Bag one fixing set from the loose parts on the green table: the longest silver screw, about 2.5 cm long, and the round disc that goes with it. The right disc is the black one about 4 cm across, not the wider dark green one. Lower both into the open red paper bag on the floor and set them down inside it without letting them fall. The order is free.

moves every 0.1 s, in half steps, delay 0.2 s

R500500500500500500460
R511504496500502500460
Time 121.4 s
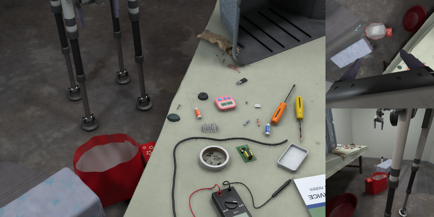C542 R436695580500600500589500546110e366656634

R528512491500504500460
R556524484500506500500
R579534477500510500500
R594540472500512500463e564504441
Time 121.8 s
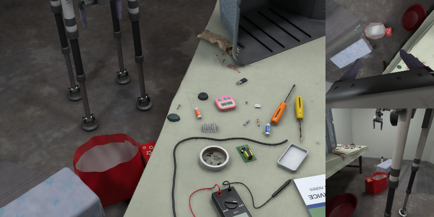C542 R440697578500600500590500544102e367656632

R599544470500512500500e570504442
R600546469498512499500e577508443
R602546469498512499500e578514445
R601548471498512499500e580518449
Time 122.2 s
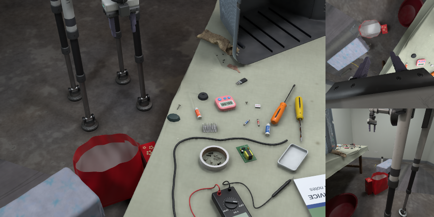C542 R458705573500600501593500537058e380657621

R599548470501512498500e582520454
R599550470501512498500
R597552470500512500500
R597554471498512499500
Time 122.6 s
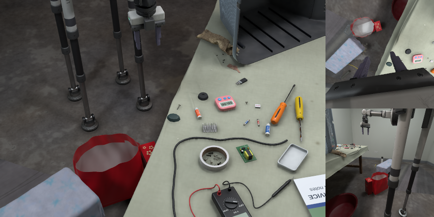C542 R479715567500600501596500529058e396660610

R595556471498512499500
R592560472499512497500e592534476
R592564472499512497500e592538482
R587568474498514499500e594538488
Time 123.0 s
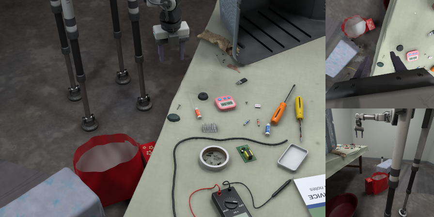C542 R498726562500600501598500521058e415667603

R584574475500514500500
R574578477500512500500
R559584481499510497500
R540574485498508499500
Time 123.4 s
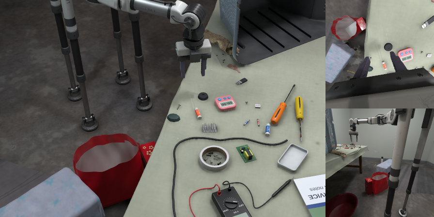C542 R516741557500600502599500512058e434675600

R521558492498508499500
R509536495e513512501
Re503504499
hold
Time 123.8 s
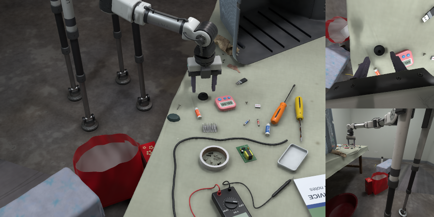C542 R523755555500600501600500506058e446685601

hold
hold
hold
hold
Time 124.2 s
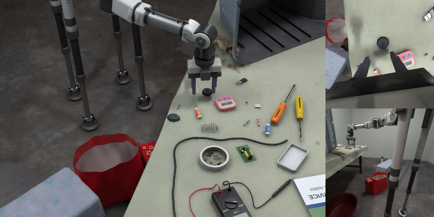C542 R523756554500600501600500506058e446685601

R509500515
R516500532
R523500546
R525500547
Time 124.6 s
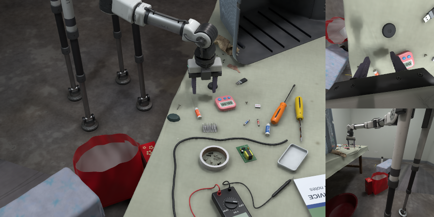C542 R524756556500600501600500506058e446685601

R524502539
R517502530e504492502
hold
hold
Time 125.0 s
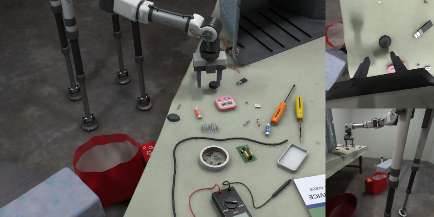C542 R529756565500600500600500506058e446685601

R500500500
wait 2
R502500501
R505502504
R506504507
R507506510
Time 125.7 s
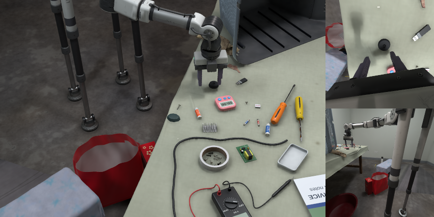C542 R529756566500600501600500506058e446684601

R507506510
R507506510
R505506509
R507506510
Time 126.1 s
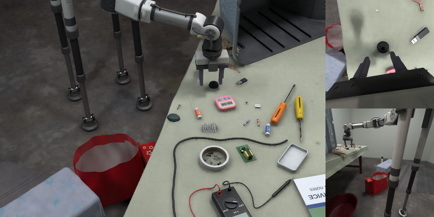C542 R531757568500600501600500506058e447684601

R507504510
R507504510
R507504510
R507506510
